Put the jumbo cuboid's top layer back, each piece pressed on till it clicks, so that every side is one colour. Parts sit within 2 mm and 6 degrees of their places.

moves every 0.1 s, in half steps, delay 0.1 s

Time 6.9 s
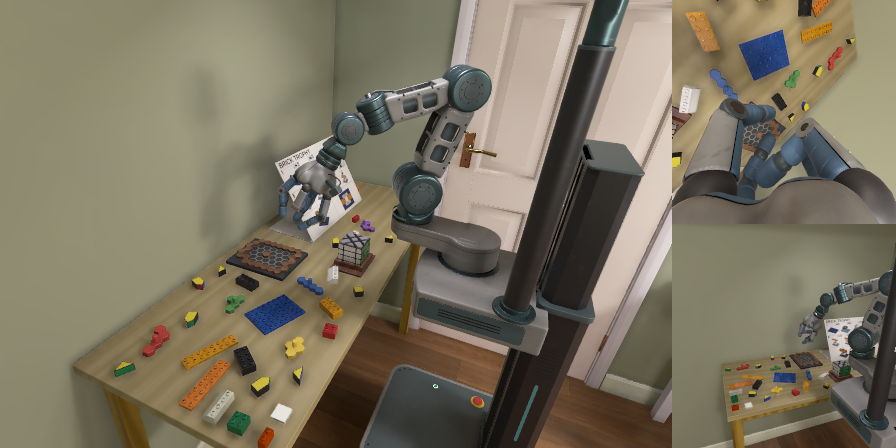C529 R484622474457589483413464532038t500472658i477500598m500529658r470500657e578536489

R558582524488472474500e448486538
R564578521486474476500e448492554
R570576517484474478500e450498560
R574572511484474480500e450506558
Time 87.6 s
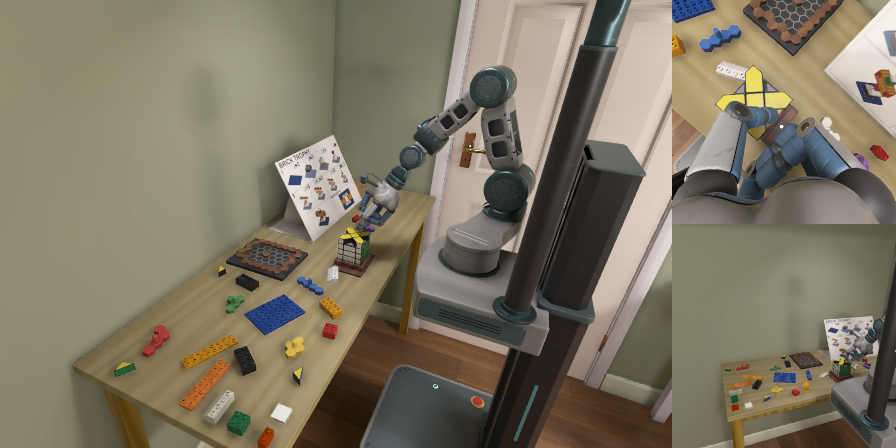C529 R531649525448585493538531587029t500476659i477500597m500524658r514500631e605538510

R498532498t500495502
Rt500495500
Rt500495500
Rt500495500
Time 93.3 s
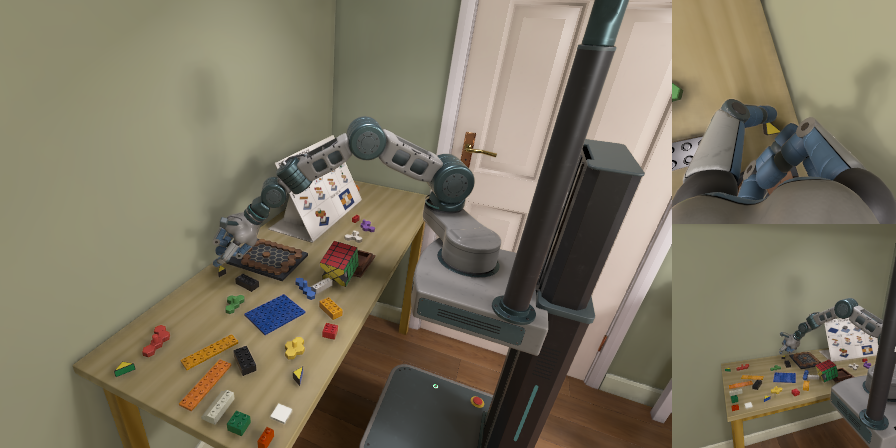C529 R425661492437577491486500599038t500474658i477500597m500530657r514500631e527572503

R500526502
R500538500
R500540500500500502500
R500534500
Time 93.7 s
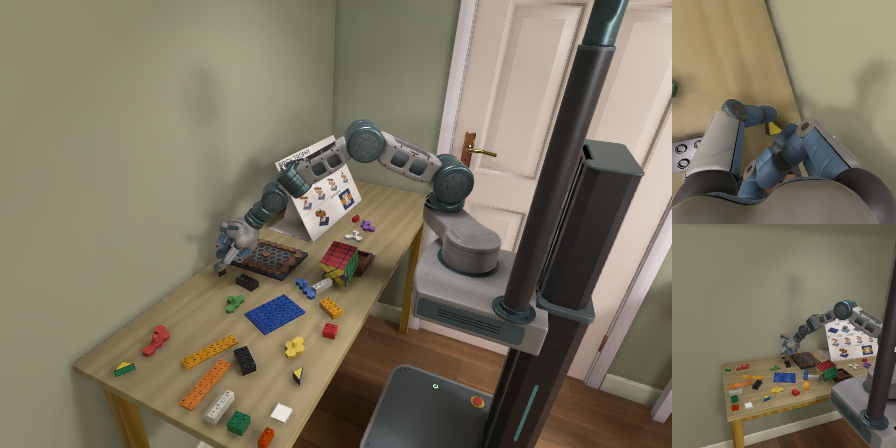C529 R425666492437577491486500599038t500474658i477500597m500530657r514500631e525575503

R500522500
R500512500
hold
hold
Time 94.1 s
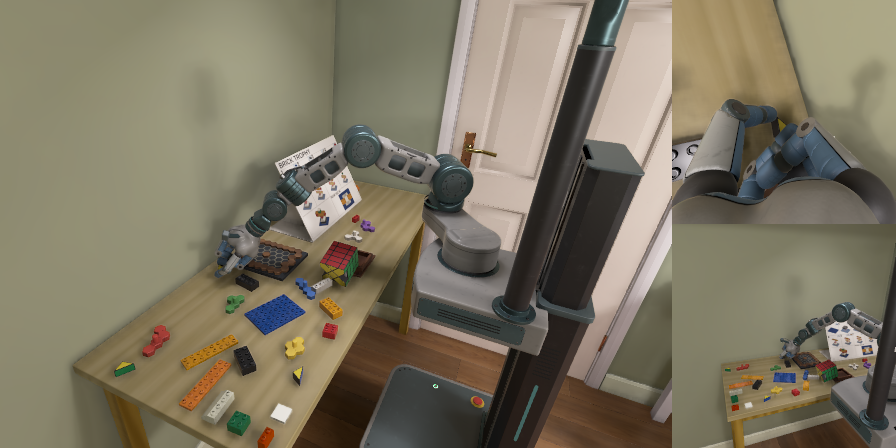C529 R425671492436576491486500599038t500474658i477500597m500530657r514500631e524578503

hold
Rm500496500
Rt500498500
hold
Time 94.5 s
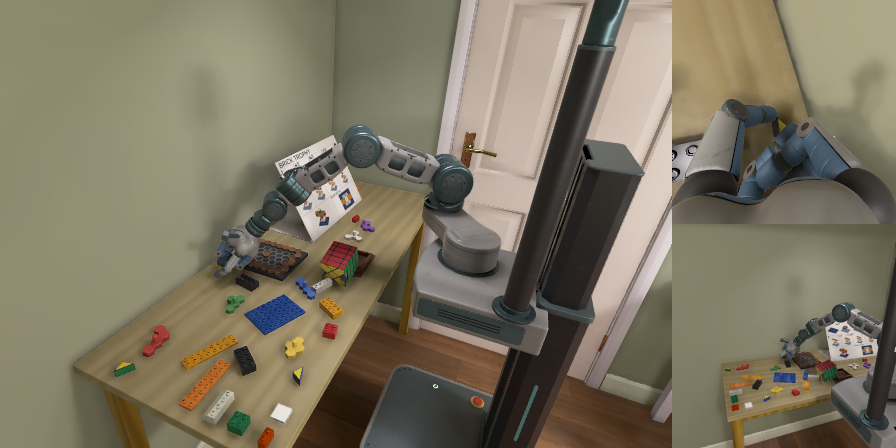C529 R425671492436576491486500599036t500474658i477500597m500529657r514500631e524578503

Rm500497500
hold
Rm500499500
hold
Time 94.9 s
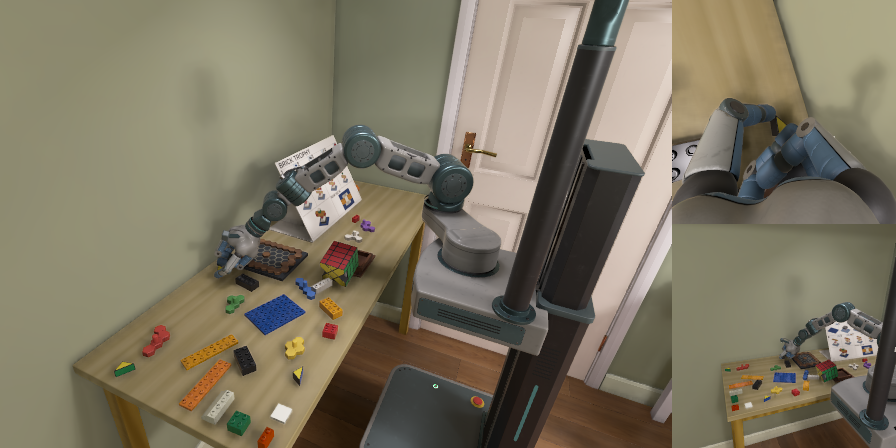C529 R425671492436576491486500599036t500471658i477500597m500526657r514500631e524578503

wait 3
Rt500502500m500499500
hold
Rt500503500
Rt500504499
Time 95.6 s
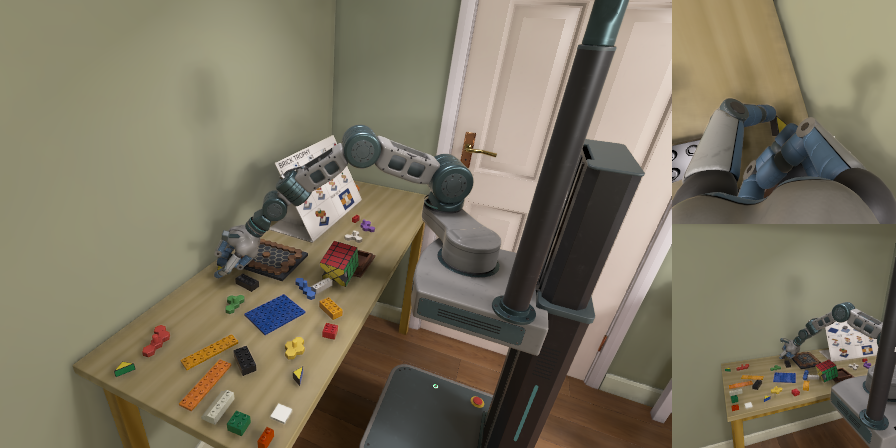C529 R425671492436576491486500599035t500472658i477500597m500527658r514500631e524578503

Rt500505499
Rt500505498m500498499
Rm500497499
Rt500499500m500499500
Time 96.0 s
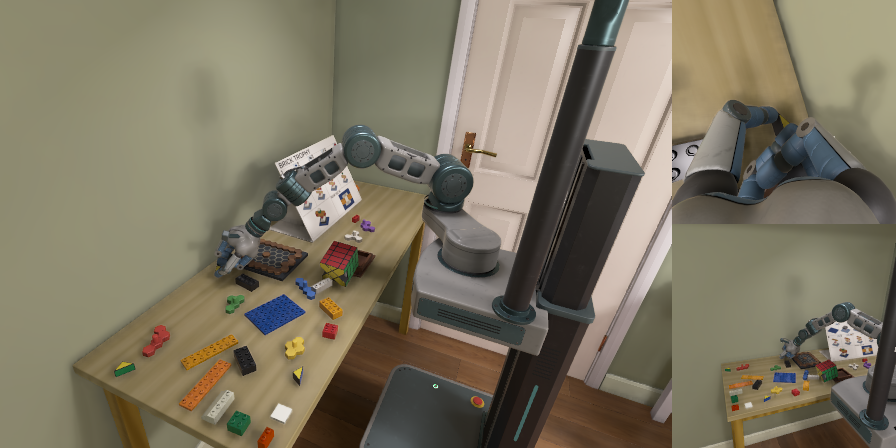C529 R425671492436576491486500599030t500477657i477500597m500526657r514500631e524578503

Rt500497501m500501500
Rt500496501
hold
hold
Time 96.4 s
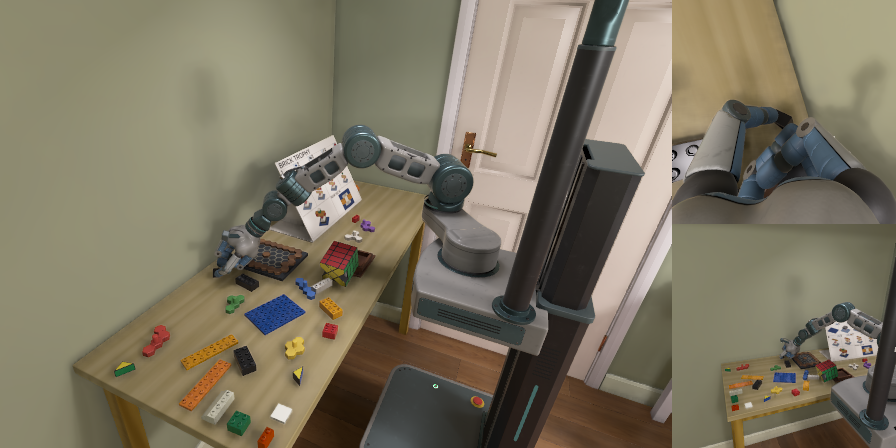C529 R425671492436576491486500599034t500474657i477500597m500526657r514500631e524578503

hold
R494500500
R488500498500498500500
R488500498
R490500500
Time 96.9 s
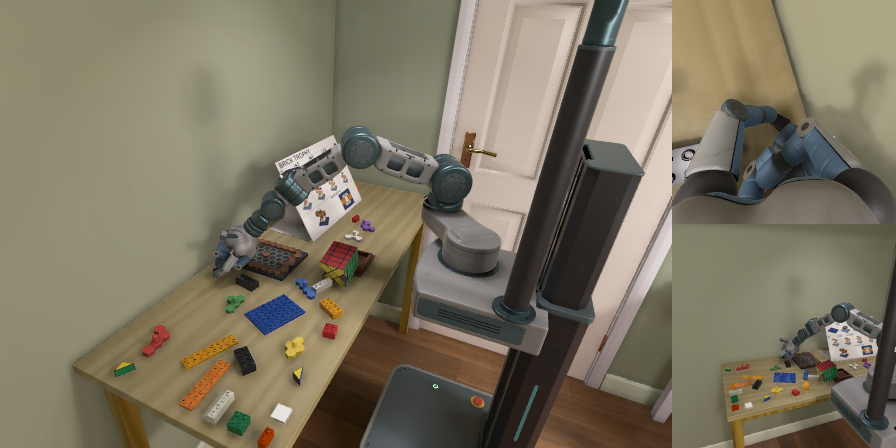C529 R423671492436576491485500599034t500474657i477500597m500526657r514500631e522579503

R494500500
hold
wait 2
Rt500510500m500493501
hold
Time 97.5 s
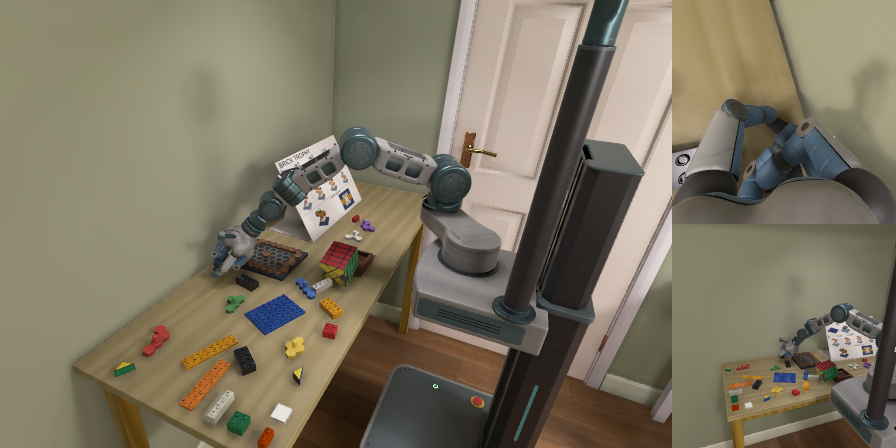C529 R422672492436576491485500599034t500474657i477500597m500526657r514500631e522579503

Rt500509500
Rm500493499
Rm500495499
hold
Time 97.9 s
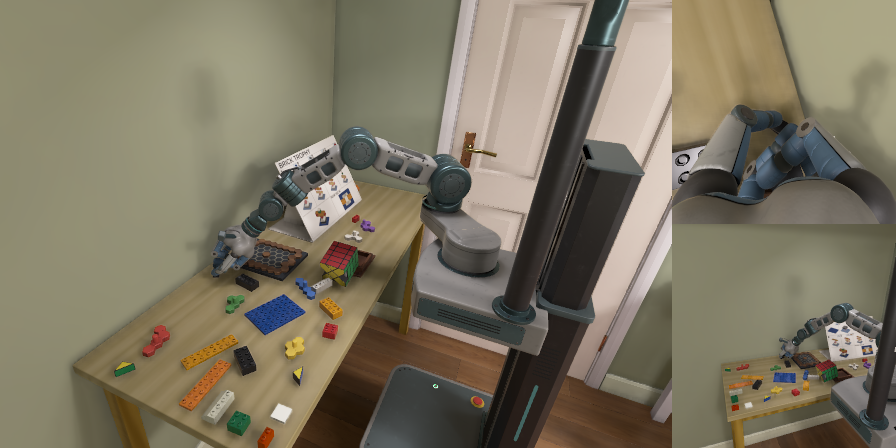C529 R422672492436576491485500599015t500484657i477500597m500518658r514500631e522579503

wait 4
Rt500502500m500498500
hold
hold
Rt500503500m500497500
Rt500504499m500495499
Rt500504499m500494499
Rt500504498m500493497
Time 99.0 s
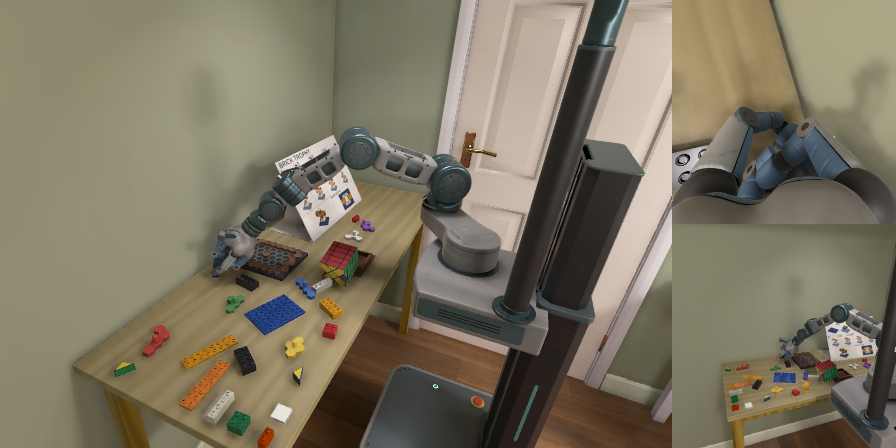C529 R422671492436576491485500599010t500486658i477500597m500515659r514500631e522579503

Rm500492496
Rm500492495
hold
hold
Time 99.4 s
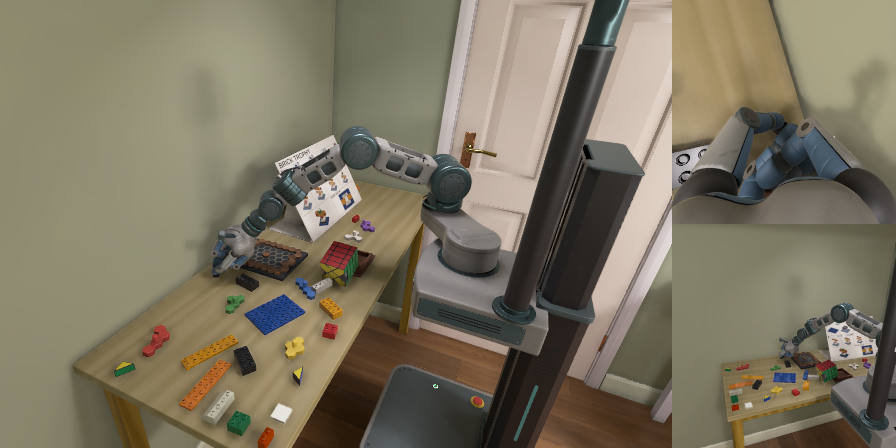C529 R422671492436576491485500599005t500487657i477500597m500512657r514500631e522579503

R502504490500498498500
R502504478500492496500
R502504470502480492500
R500504470502470488500e488514510
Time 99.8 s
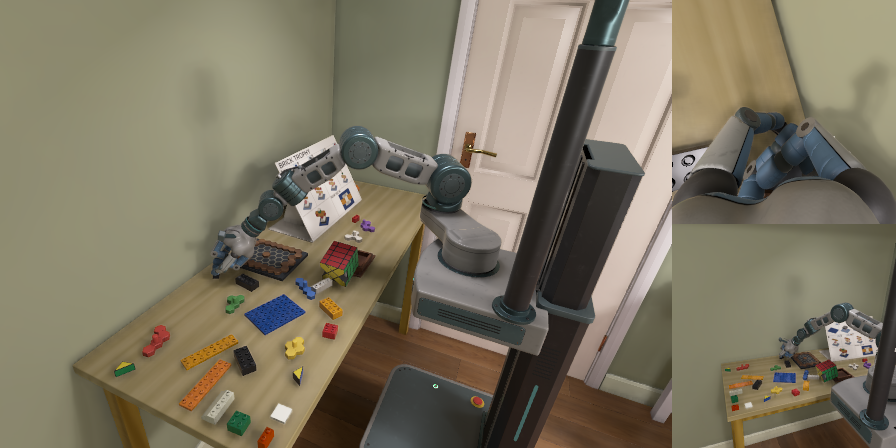C529 R422671489438577488481500598004t500487657i477500597m500511656r514500631e521579502

R500504470504464486500e482516510
R502504472504460486500
R500504470504456486500
R500504472506456486500t500498501m500505503
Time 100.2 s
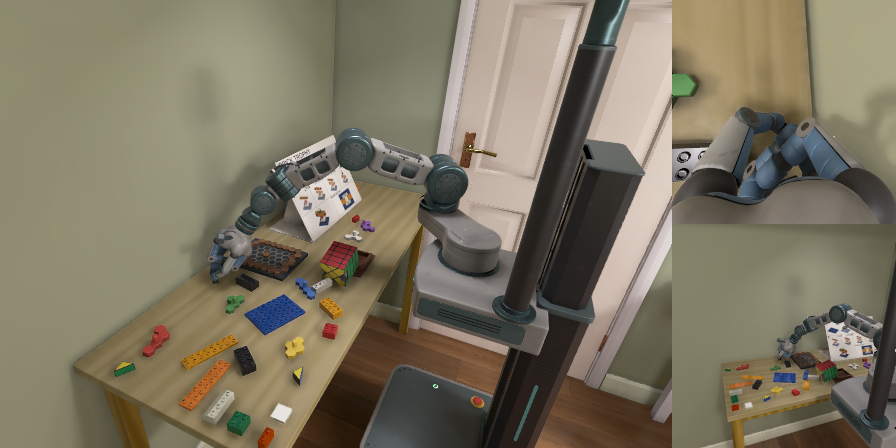C529 R423671483450583476457500590004t500488657i477500597m500511656r514500631e517582504

R500504472508458486500t500496501m500508504
R500504470508458488500t500495501m500510505
R498502470508460490500m500509504
R498500472508464490500t500500499m500504502
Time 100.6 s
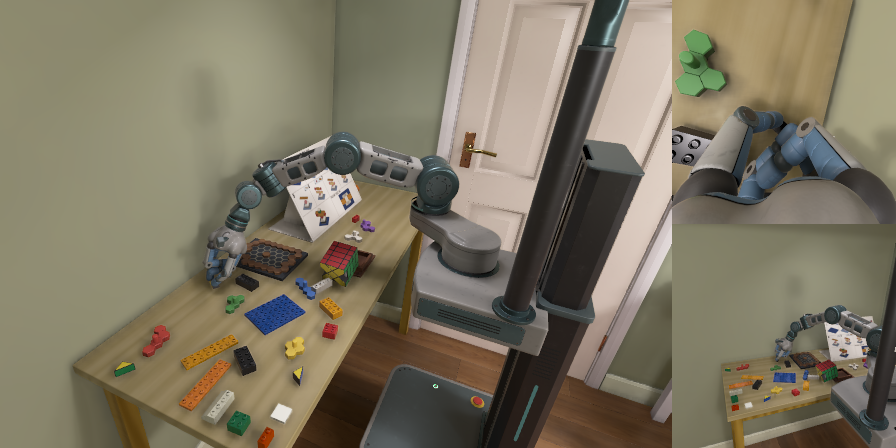C529 R423671477466588468431500573015t500484658i477500597m500518660r514500631e509585503

R500500474508472492500t500502500m500498499
R500500482504484496500t500503500m500492496
Rt500502500m500491496
R500500500500498500500t500502499m500493496
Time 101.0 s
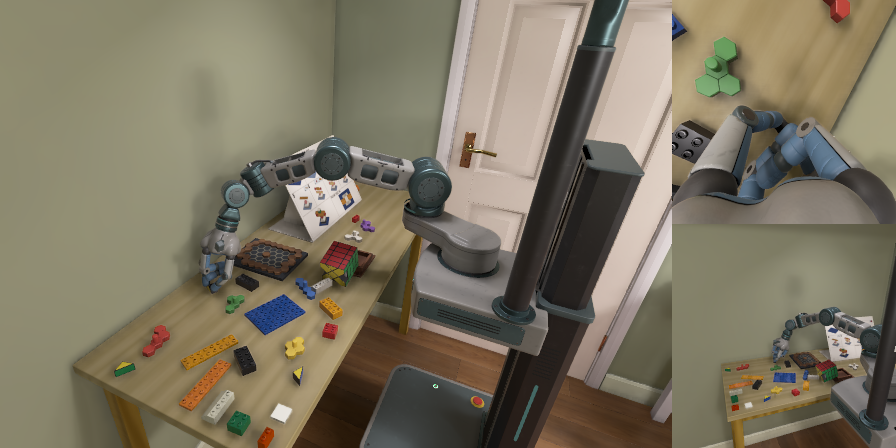C529 R423671473475591467420500560013t500485658i477500597m500517659r514500631e505587501

Rt500503498m500494497
Rt500505498
Rt500490498m500507500
Rt500491498
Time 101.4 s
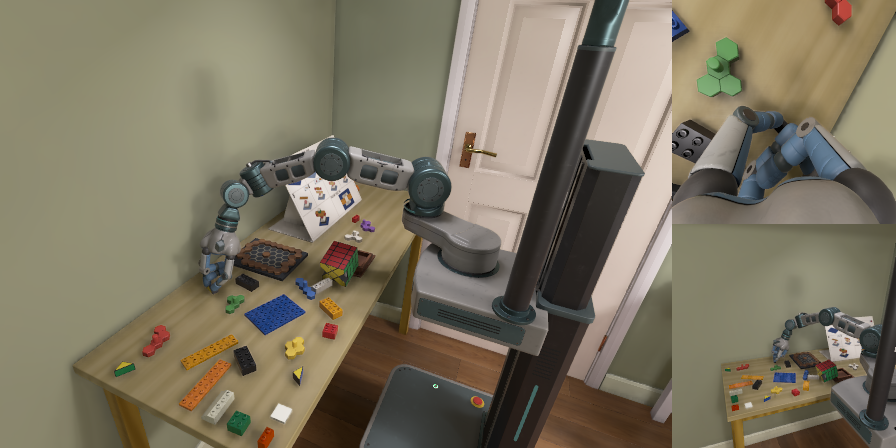C529 R423671473475591467420500560009t500486657i477500597m500514657r514500631e505587501

Rt500491498m500507500
Rt500491501m500507500
Rt500495502m500507500
Rt500498502
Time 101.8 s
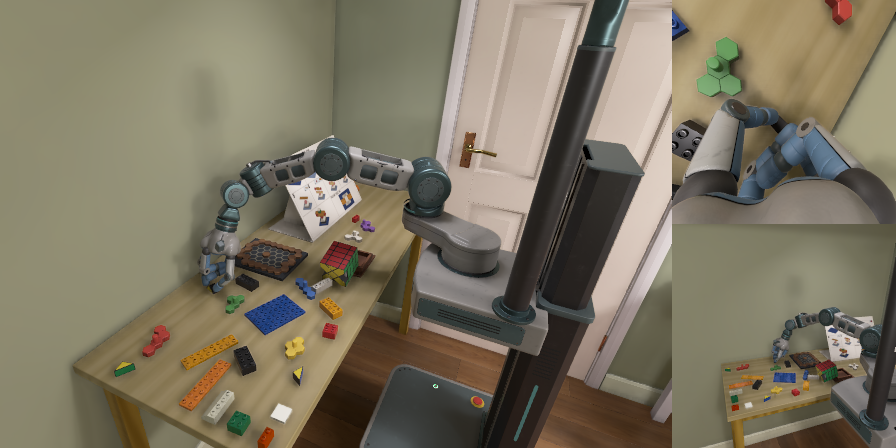C529 R423671473475591467420500560029t500474656i477500597m500522657r514500631e505587501

Rm500503500
hold
hold
hold
R502498500502514500500
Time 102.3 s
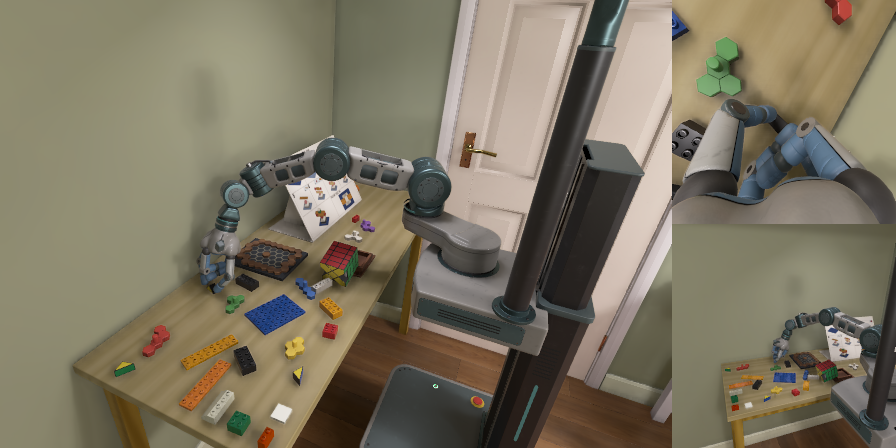C529 R423671473475591467420500560034t500473658i477500597m500526657r514500631e505587501

R502496500502530498500
R502492498504548496500
R500494498504560494500
R502494496504566494500
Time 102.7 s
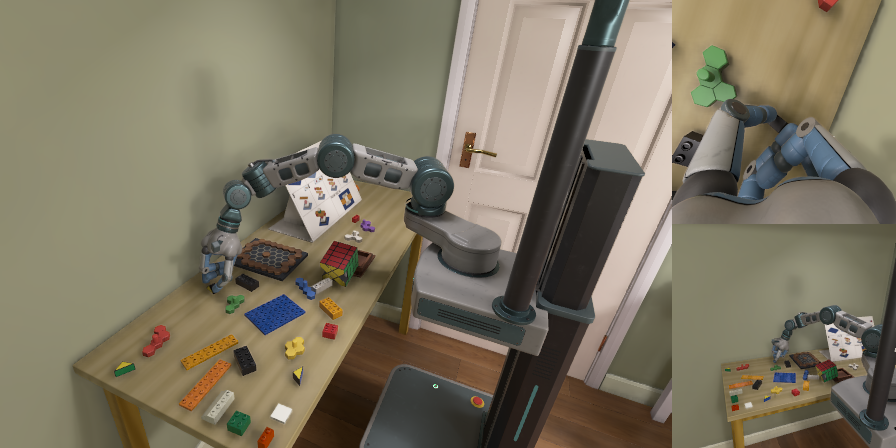C529 R423670473470592476438500578034t500474658i477500597m500526657r514500631e509581496

R502494498504568494500
R502496498504570494500e506490456
R502502498504570492500
R500504498502570492500
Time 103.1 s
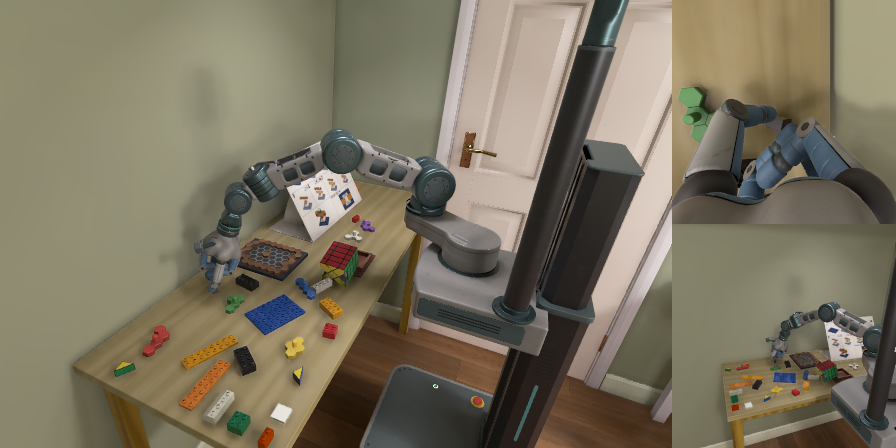C529 R424670473467594494483500599034t500474658i477500597m500526657r514500631e510578487

R498504496500568492500
R498504496500568492500
R498504498498568492500
R498504498498562494500
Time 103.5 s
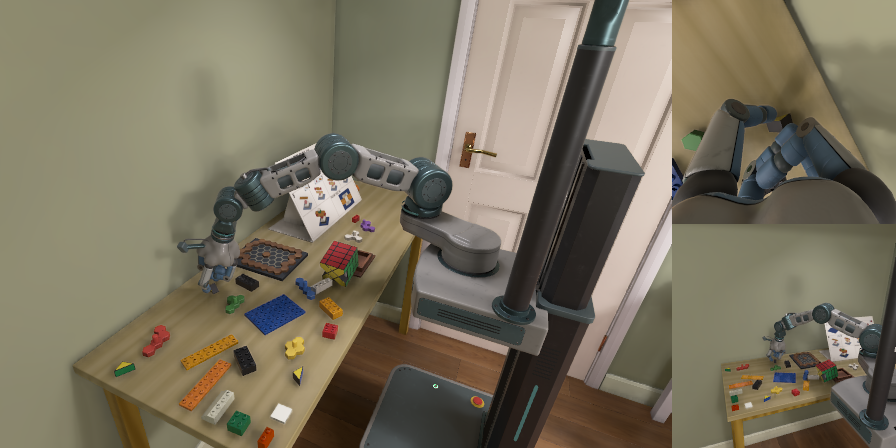C529 R424671473473596509533500594034t500474658i477500597m500526657r514500631e505580479

R498504500498554496500
R500504500500540496500
R500502500500526498500
R500502500500514500500
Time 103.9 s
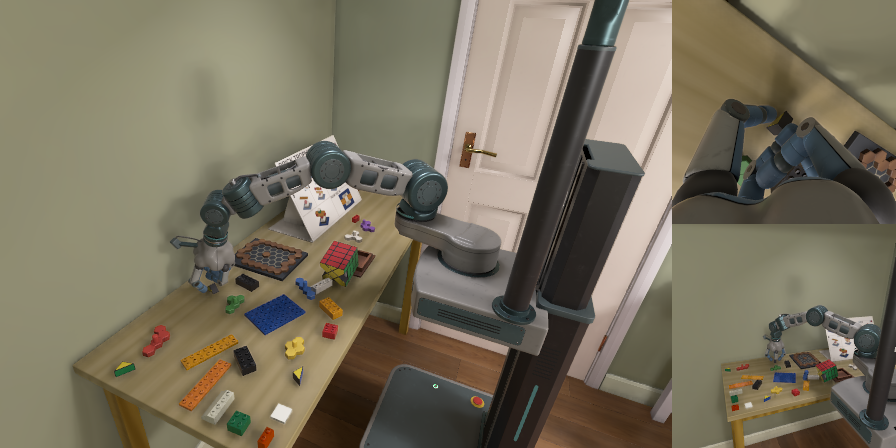C529 R424671473481597515562500578034t500474658i477500597m500526657r514500631e502582475

R500500502500504500500
hold
R500500500
hold
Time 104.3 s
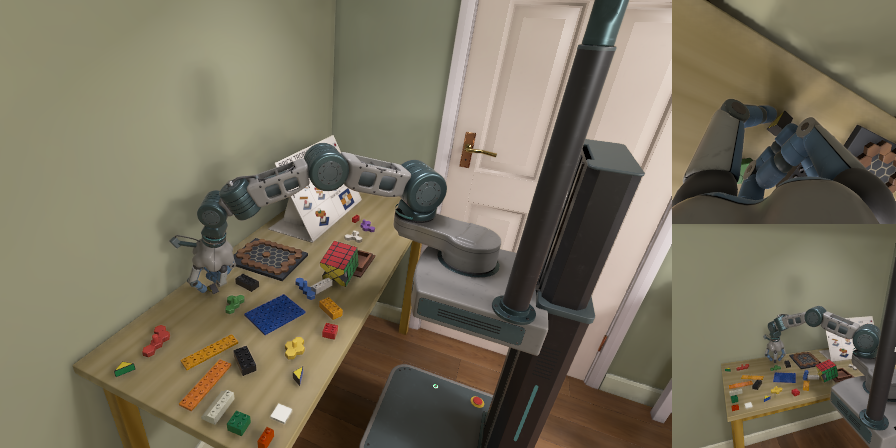C529 R424672473482597516567500575034t500474658i477500597m500526657r514500631e501583474

R502500500
R506502500500502500500
R510502500
R508500502500502500500
R504498504
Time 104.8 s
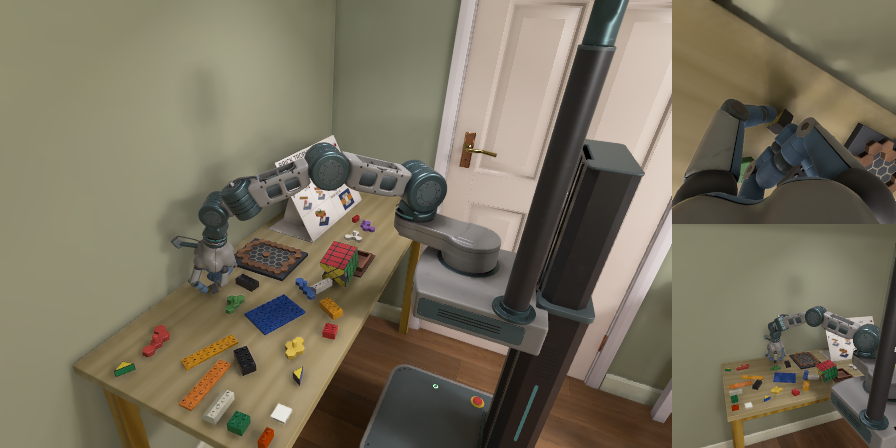C529 R425672473482597516567500574034t500474658i477500597m500526657r514500631e502582474

R502498504
R504496504
R504492504e508500506
R506490506
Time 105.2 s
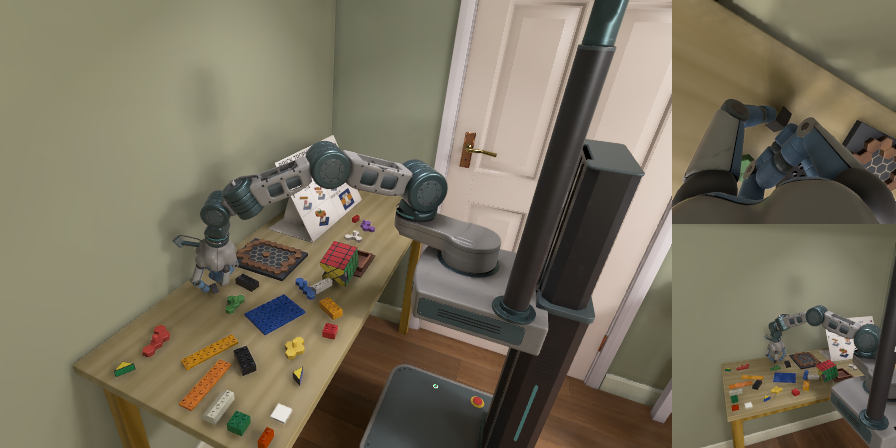C529 R425671474482597517568500574034t500474658i477500597m500526657r514500631e502582475

R506490508
R506490506
R508492506
R508494508
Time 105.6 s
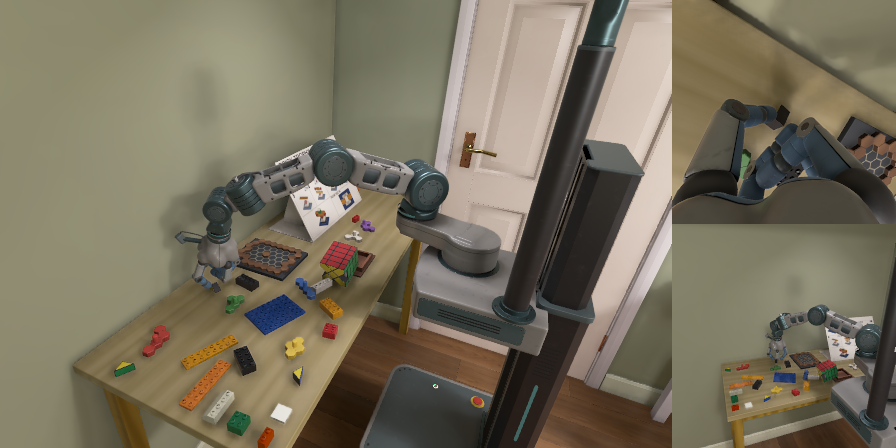C529 R427669475482597517568500574034t500474658i477500597m500526657r514500631e504580477

R508494510
R508494510
R508494510
R508496508
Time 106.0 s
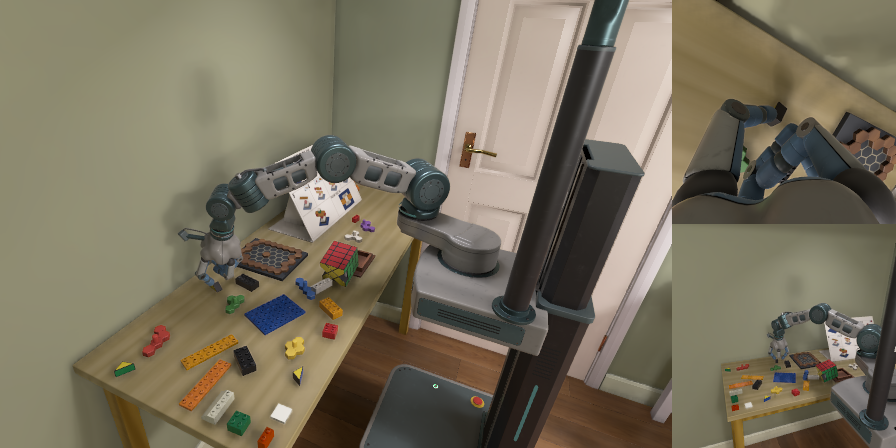C529 R428668477482597517568500574034t500474658i477500597m500526657r514500631e506578478

R510498508
R510500510
R510500510
R506500508
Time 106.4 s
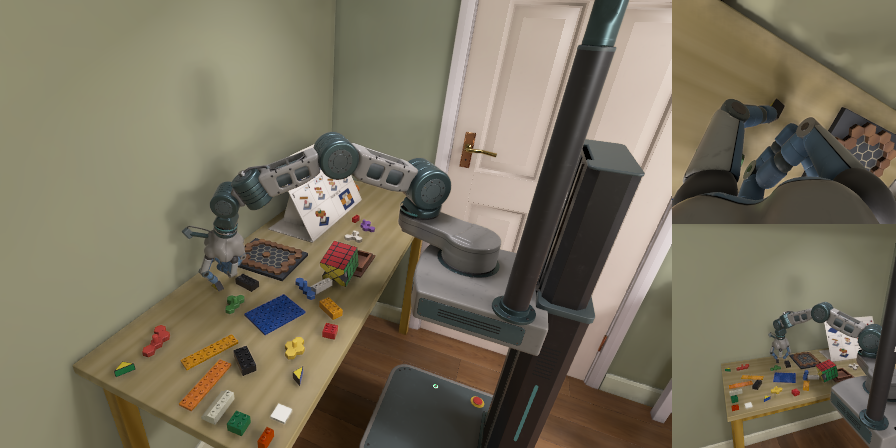C529 R430668479482597517568500574034t500474658i477500597m500526657r514500631e508577480

hold
hold
hold
R496496494500498498500
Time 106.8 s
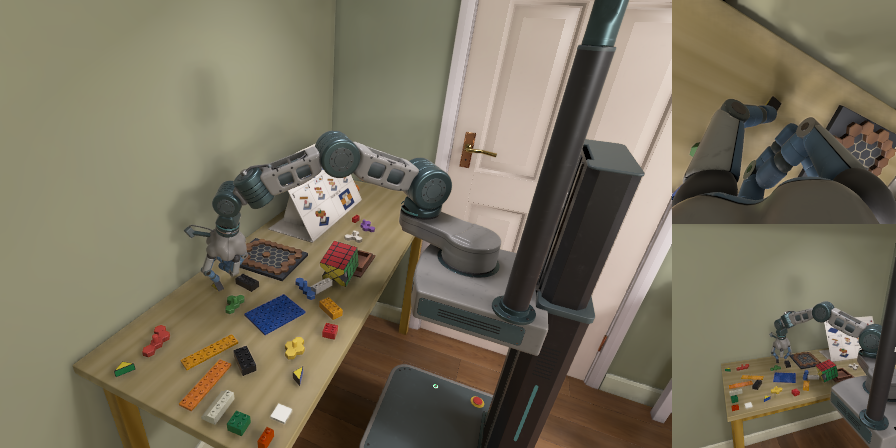C529 R431668480482597517568500574034t500474658i477500597m500526657r514500631e508577480

R490494490498492498500
R490494492494474492500
R494496498490456486500
R494496502488440482500
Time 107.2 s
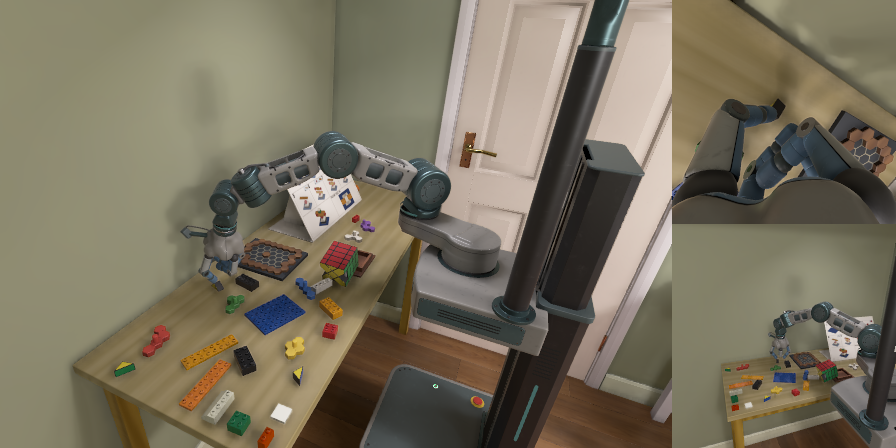C529 R430667478483598513561499579034t500474658i477500597m500526657r514500631e506577480

R494498500490428478500
R494498498492424478500
R494498498496422480500e472536502
R496498500498422484500
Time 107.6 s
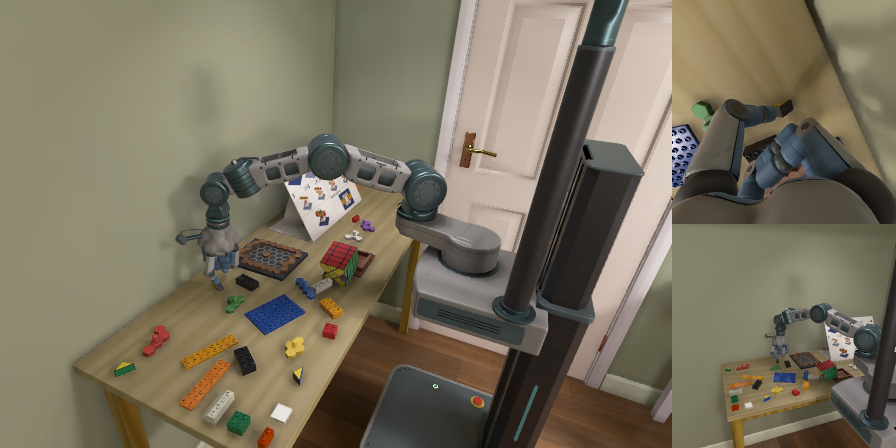C529 R429666478497600501509500600034t500474658i477500597m500526657r514500631e499583484

R496498498500420486500
R496498496504420488500
R496498494506420490500
R498500494508420490500
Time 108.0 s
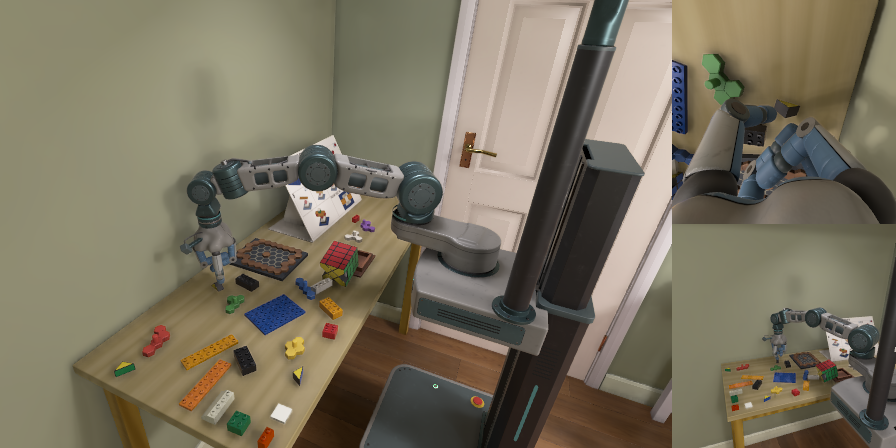C529 R428666478506600503452500588034t500474658i477500597m500526657r514500631e495588479

R498500496508420492500
R498498494512420492500
R500498496516420492500
R502500492520420494500
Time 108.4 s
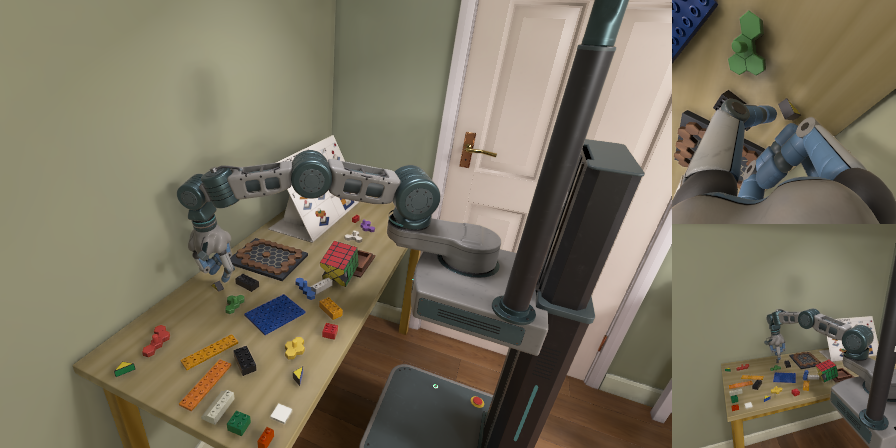C529 R427665477507599513412500547034t500474658i477500597m500526657r514500631e492586467

R502500492522422496500
R504496496526424498500
R502498494530424500500
R504500492532426506500
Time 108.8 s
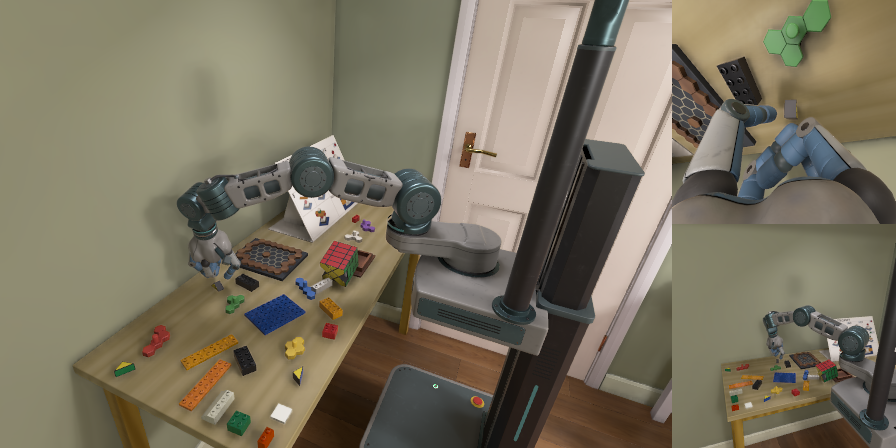C529 R427665476497595530400500492034t500474658i477500597m500526657r514500631e495578459

R504500496534430510500
R506498496532438514500
R504500494526446514500
R504500496520456514500
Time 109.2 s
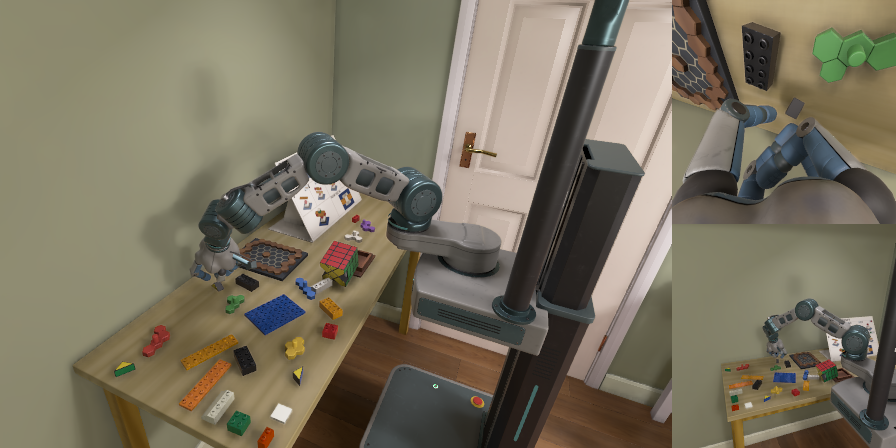C529 R427665475472585544416500446034t500474658i477500597m500526657r514500631e502569456

R502500500516466514500
R502500498512476510500
R502500498508484506500e514496504
hold
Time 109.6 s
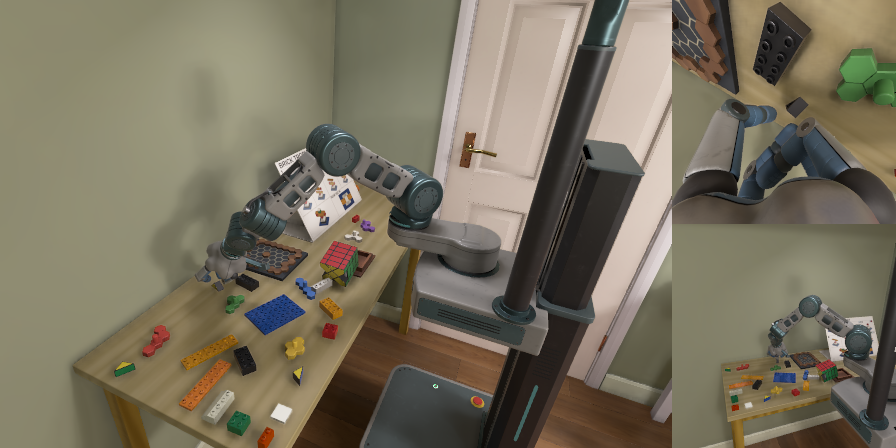C529 R427665475454577544431500428034t500474658i477500597m500526657r514500631e506566456

R500500502500498502500
hold
hold
hold
